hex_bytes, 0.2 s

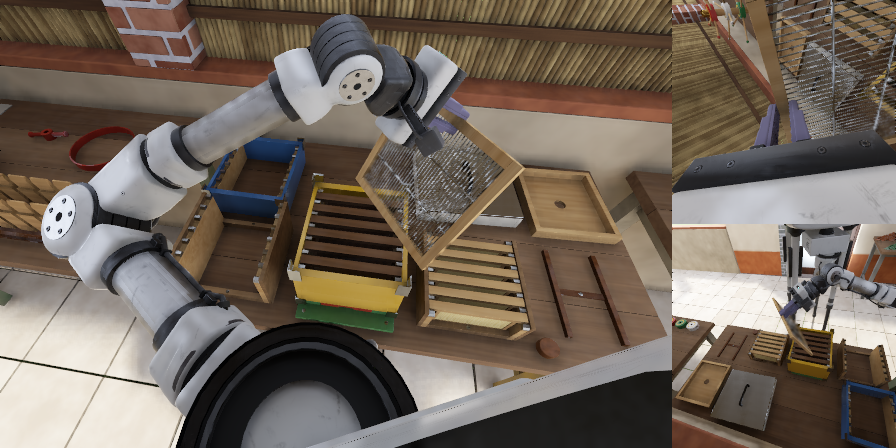R 180 280 394, 76 55 35, -49 83 -25, 16. Base. Head -15 54. Camera 709, 0 81 58, 100 0 0

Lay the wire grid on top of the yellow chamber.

77790466582697A910FFF800800800800800
